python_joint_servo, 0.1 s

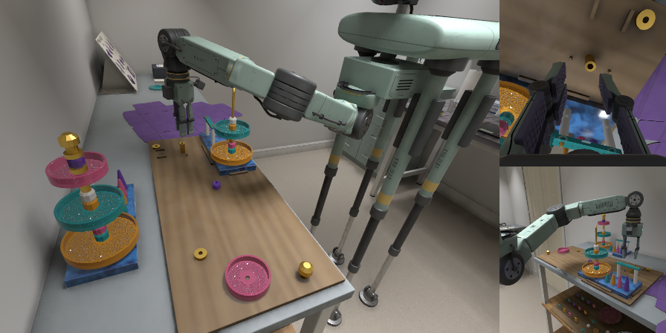R joints -27 110 83 86 70 99 98, 736 -177 110, -1 1 -100, 34 -94 -1, 37. Torso joints 597. Base. Camera 836 596 450, -35 -77 -53, -93 37 7
arm.servo_j([-0.465, 1.923, 1.448, 1.501, 1.218, 1.719, 1.706])
arm.gripper.move(0.037)
torso.move(0.597)
base.move(0.000, 0.000, 0.000)

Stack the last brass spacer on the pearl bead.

arm.servo_j([-0.448, 1.897, 1.473, 1.512, 1.249, 1.682, 1.690])
